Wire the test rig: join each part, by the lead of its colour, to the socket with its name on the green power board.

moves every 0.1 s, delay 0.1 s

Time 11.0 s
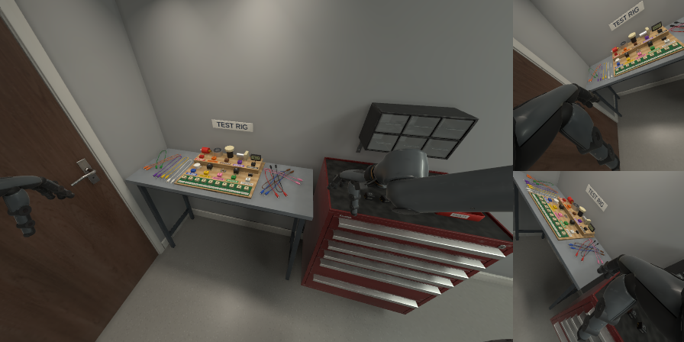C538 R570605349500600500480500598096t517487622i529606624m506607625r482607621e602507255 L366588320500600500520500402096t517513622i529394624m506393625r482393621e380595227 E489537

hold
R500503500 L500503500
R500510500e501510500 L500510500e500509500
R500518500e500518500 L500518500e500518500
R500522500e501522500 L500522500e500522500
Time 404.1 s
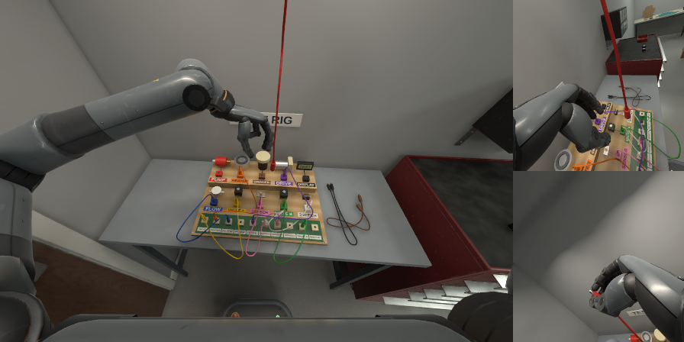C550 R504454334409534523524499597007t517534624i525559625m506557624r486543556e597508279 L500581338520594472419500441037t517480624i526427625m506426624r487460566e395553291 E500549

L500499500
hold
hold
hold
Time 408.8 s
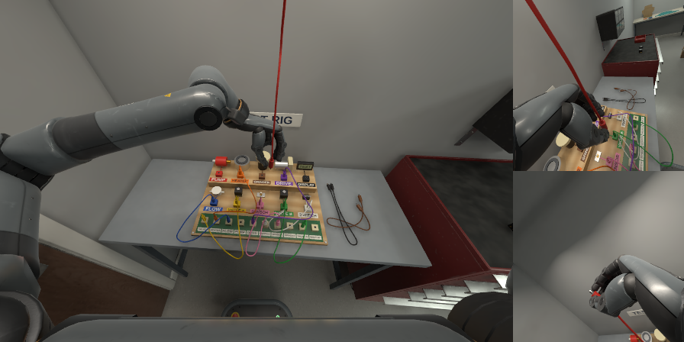C550 R504454334409534523524499597007t517534624i525559625m506557624r486543556e597508280 L509582330520594472419499441023t517472624i525434625m506433624r487460566e397553294 E500549

Lt500496500i499505500m500505500
Lt500496500i499506500m500505500
Rt501509498i500494498m500495498 Lt500496500i499506500m500505500
Lt500496500i499506500m500505500
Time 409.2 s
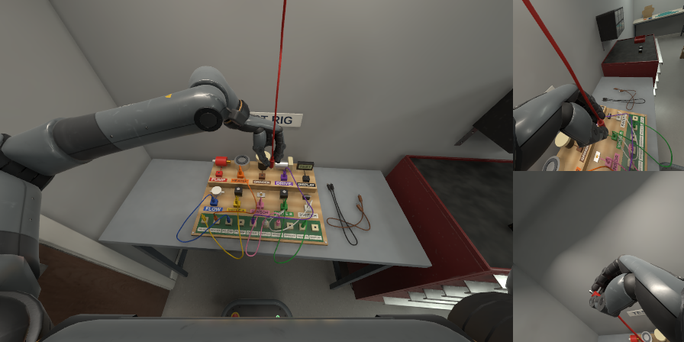C550 R504454335409534523524499597007t517534624i525559625m506557624r486543556e598508279 L509582330520594472419500441013t517468624i525440625m506439624r487460566e398553293 E500549

Lt499500500i500501500m500505500
Lm500505500
Lm500505500
Lt501494499i500505499m500501499
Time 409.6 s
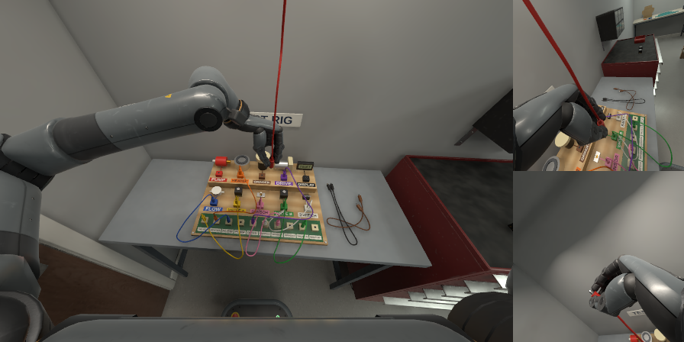C550 R504454334409534523524499597007t517533624i524558624m506556624r486543556e597508279 L509582330520594472419499441008t516468624i524442625m506445625r487460566e397553294 E500549

L500500499t502488497i499508498m500502498r500500498
Lt502488497r500500497
R502503499500498499500 L498497501t501488496i499508497m500503498
R505506498500496497500 L495494503501501500500r500500497
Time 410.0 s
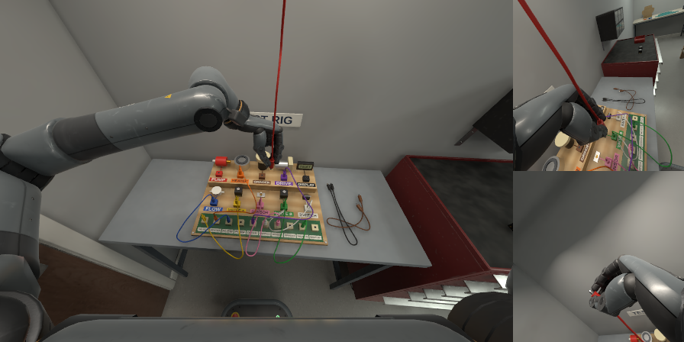C550 R504454334409534523524499597007t517533624i524558624m506556624r486543556e598508279 L509583329520594472419500441005t517466624i524444625m506446624r487459565e397553293 E500549

R509510496501493495500 L491489505502501499500r500500497
R512514494501490493500 L487484506503501498500m500504498
R515518492501487491500 L484479508504502498500r500500497
R516521491502485490500 L482476509505502498500
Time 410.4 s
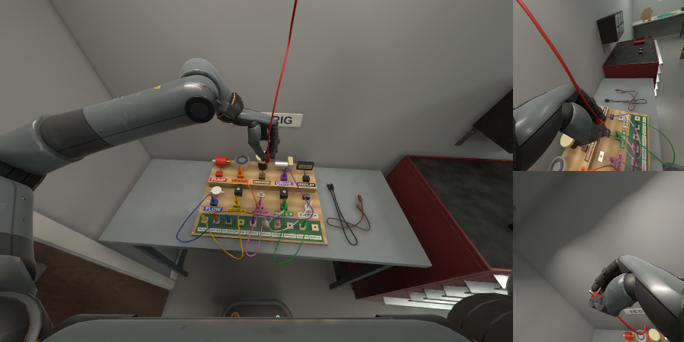C550 R507459333410541514514497599007t517533624i524558624m506556624r486543556e601511278 L505578331521594475419502442005t516466623i524444625m506446624r487459561e395552291 E500549

R517523491502484489500t501511497 L480475509506502498500e490488489
R517524491502484489500t501513496i500494498e511510494 L480475508506502498500t503489497r500499498
R516524491502484489500t502514495i500493497m500494497 L480475508506502498500
R516523491502484490500 L480475508506501497500
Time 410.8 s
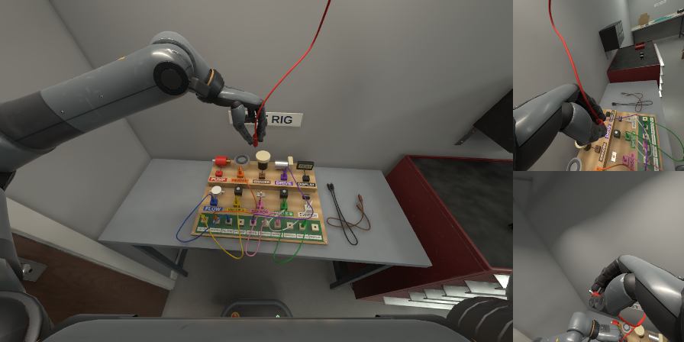C550 R514469328416554495490494599007t517533624i524558624m506556624r486543556e606517276 L497567335523596482417510445005t516466623i524444625m506446624r487459559e390547286 E500549

R515525492502484490500 L481475507506501497500r500499499
R514525492502484490500 L482474507507501497500
R514526492503483490500 L483474507507501497500
R513526493504483491500 L484473507508501498500
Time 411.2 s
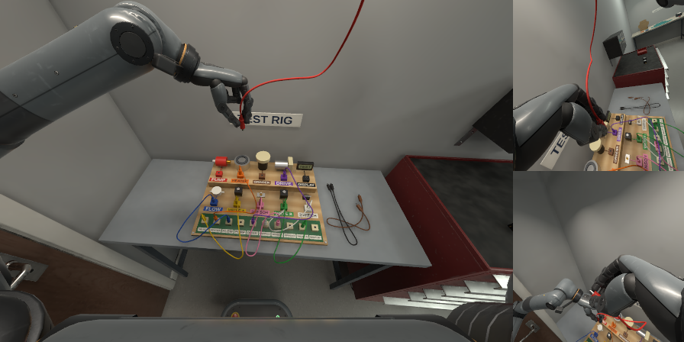C550 R522481324428566478466494594007t517534623i525558624m506556624r486543556e610522275 L488556339527596492417519448004t516466623i524444625m506446624r487458557e386545281 E500549

R511527493504484491500 L485472507508501498500
R510529493504484491500 L486471506508500497500
R509530493504483492500 L487471506509500496500
R507531493505483492500e504510500 L488470506510501496500
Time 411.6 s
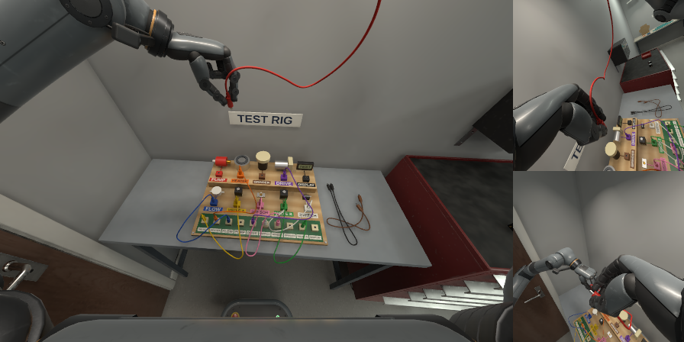C550 R527493321445577467443494582007t517534623i525558624m506556624r486543556e611527276 L482544342531595503417529452004t516466623i524444625m506446624r487458557e384543278 E500549

R505532494506483493500e504509499 L490468506510501496500
R504535494507483493500t501512497i500494498m500495498 L492466505510501496500
R502537495507484494500t501509497i500495498m500496498 L495465504511500496500
R499538496508484494500 L498464504512500495500
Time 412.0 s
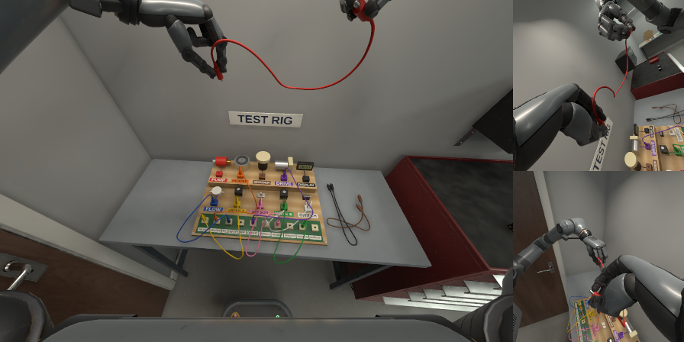C550 R531508318463585463424495564007t517534623i525558624m506556624r486543556e613532276 L477530345537591517419541458004t516466623i524444625m506446624r487458557e383541276 E500549

R496539497509484495500t501510497 L501463504513501495500
R493540498509484496500i500495499 L504462503513501494500e503494503
R489540500510484496500 L508462501513501494500
R486541502510484496500e498514507 L511462500513501494500
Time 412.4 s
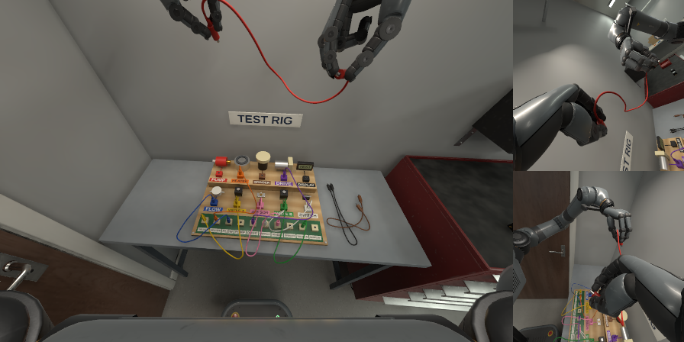C550 R530526316478592467410494543007t517533623i525558624m506556624r486543556e614539276 L478514348544583533422554468004t517466623i524444625m506446624r487458557e384539277 E500549

R482542503510485497500 L514461500514501494500
R480541505510485498500t501511497 L517462499514501493500
R478541506511484498500t501512497i500494498m500495498 L520462498514501493500t501488496r500499499
R475541507511485498500t501511497i500495498m500496498 L522463499514501493500t502486496i499509497m500504498
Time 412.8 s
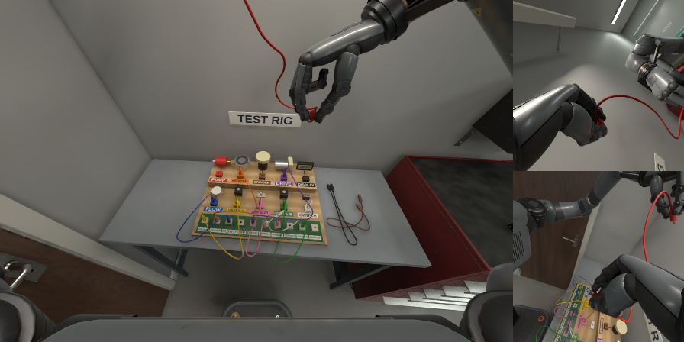C550 R522544318490597478402494520007t517533623i524558624m506556624r486543556e612546281 L484496348552571548427566481004t516466623i524444625m506446624r487458557e388537282 E500549

R473541508510485498500t501512497i500494498m500495498 L524463498514502493500t502485495i499510496m500505497e514491513
R473539509510485498500t501514496i500493497m500494497 L525464497513502493500t503484495
R476535508509486498500 L523467498512502494500i499511496
R480529507508488498500e487509512 L519473498510501495500
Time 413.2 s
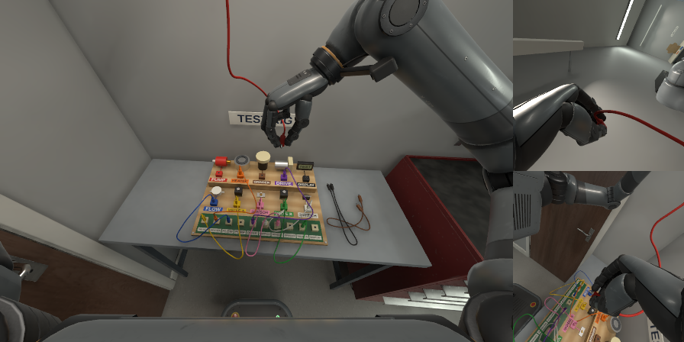C550 R511562322497600492400496495007t517534624i524558624m506556624r486543556e605554289 L495479348559554560434575497004t516465623i524444625m506446623r486457556e394533288 E500549

R485521505506492499500 L514481498507501496500
R490513502504495499500 L510488498505501497500t502489497i499508497m500503499
R495506500t501512496i500494498m500495498 L505494499
Rt501510497i500495498m500496498 L501498499501500499500
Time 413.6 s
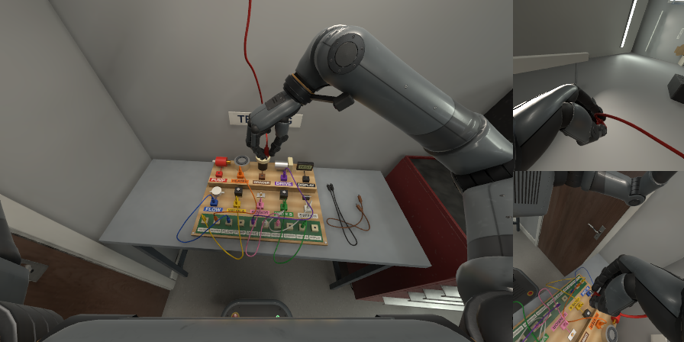C550 R505573325500600500402500481007t517534624i524558624m506556624r486543556e600558294 L501470347563544564438578507004t516465623i524443625m506446624r486457556e399531291 E500549

R501500500
hold
Ri500495499
hold
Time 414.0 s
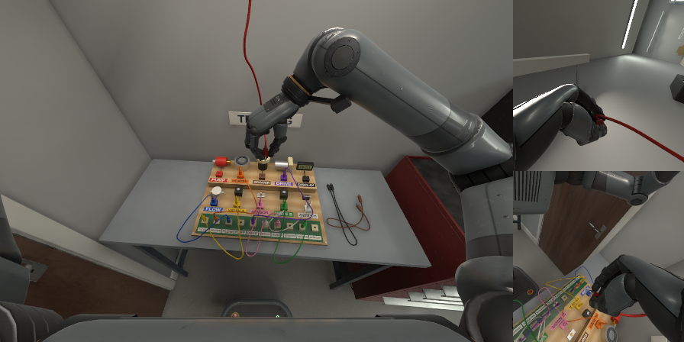C550 R504573325500600501402500481007t517533624i525558624m506556624r486543556e600558294 L502470347563543565439579508004t516465623i524443625m506446624r486457556e399531292 E500549

hold
hold
Rt501505499i500497499m500498499
Rt500501500i500499500m500499500
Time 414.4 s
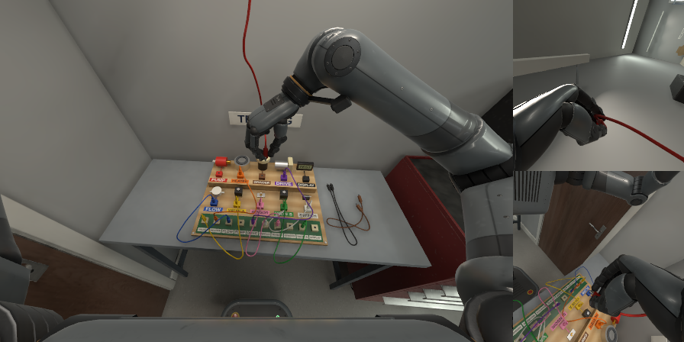C550 R504573325500600501402500481007t517533624i525558624m506556624r486543556e600558294 L502470347563543565439579508004t516465623i524443625m506446624r486457556e399531292 E500549

Rt500499500i500501500m500501500
Rt500499500i500502500m500502500
Rt500498500i500503500m500503500
Rt500497500i500504500m500505500r500500501
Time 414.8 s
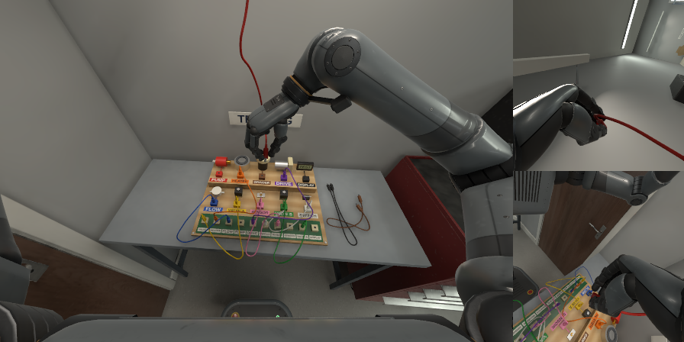C550 R504573325500600501402500481010t517532624i525559624m506558624r486543556e600558294 L502470347563543565439579508004t516465623i524443625m506446624r486457556e399531292 E500549

Rt500492499i501509500m500510500r500499505
Rt500489499i501512500m500513500
Rr500499505
Rt500495500r500499505
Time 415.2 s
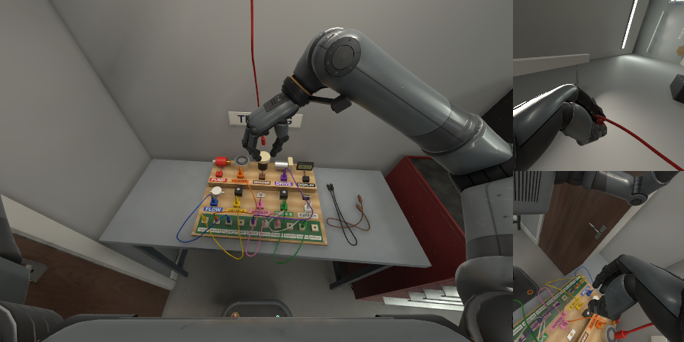C550 R504573325500600501402500481026t517525623i525568624m506567624r487542560e600558294 L502470347563543565439579508004t516465623i524443625m506446624r486457556e399531292 E500549

hold
Rr500499504
Rm500501500r500499502
hold
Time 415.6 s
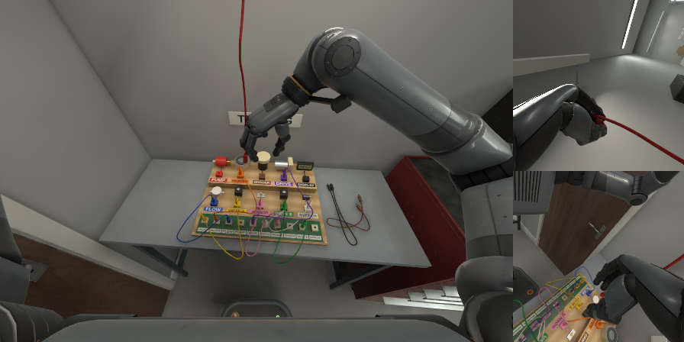C550 R504573325500600501402500481036t517520623i526573625m506573624r487541565e600558294 L502470347563543565439579508004t516465623i524443625m506446624r486457556e399531292 E500549

hold
hold
R502500500
R508499502
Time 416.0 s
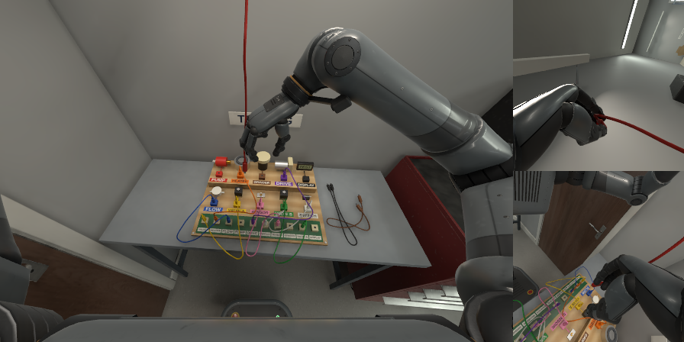C550 R504573325500600501402500481037t517520623i526573625m506574624r487540567e600558294 L502470347563543565439579508004t516465623i524443625m506446624r486457556e399531292 E500549

R517499503
R528498505
R537497507
R543496509
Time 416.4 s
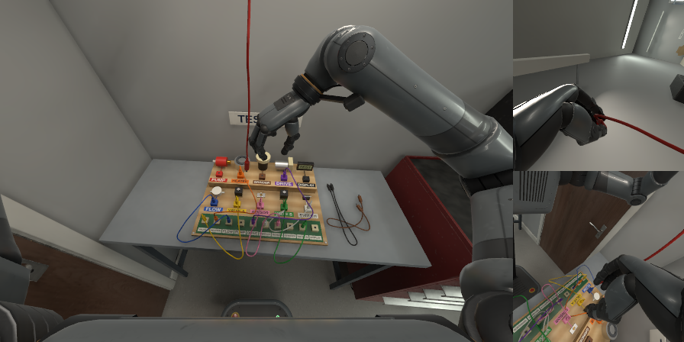C550 R512573327500600501402500481037t517520623i526573625m506574624r487540567e605558290 L502470347563543565439579508004t516465623i524443625m506446624r486457556e400531292 E500549

R543497510499502500500
R536499511498505501500
R525501513496508501500 Lt503489496
R514502515495512501500
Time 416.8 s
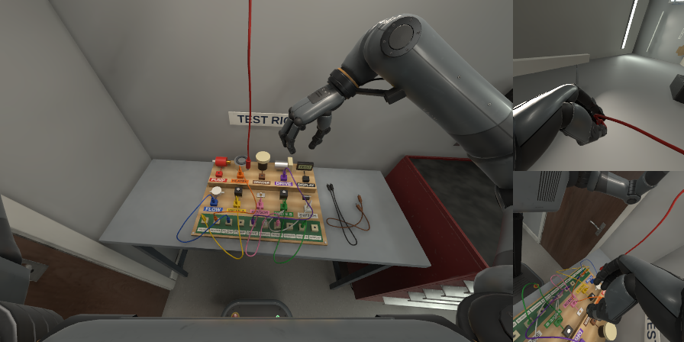C550 R529571331498600500401498485037t517520623i526573625m506574624r487540567e612558282 L502470347563543565439579508004t516465623i524443625m506446624r486457556e399531292 E500549

R505504515495514501500e503497496
R500505515494516501500
R499505515494517501500
R498506515494517502500
